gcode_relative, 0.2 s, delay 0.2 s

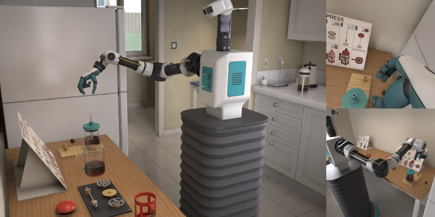R 483 -543 316, 9 36 -93, 97 -26 0, 36, tips 15 22 124, 24 72 125, 7 72 125, -10 41 66, -21 39 60. Base. Camera 888 1206 686, -43 -87 -26, -90 44 1

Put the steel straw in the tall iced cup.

M2
